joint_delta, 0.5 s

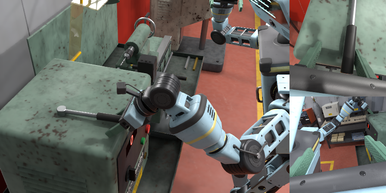R joints 84 33 -8 120 -57 76 -5, 313 -124 1398, -11 99 -13, 99 12 4, 110. L joints 97 65 -34 75 -110 91 0, 566 572 1265, 68 -1 -73, 0 -100 1, 67. Torso joints 476. Camera 317 1193 1874, 20 -77 -60, -96 -27 2

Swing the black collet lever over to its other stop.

R499501502501501500500500 L554476488497475545502497
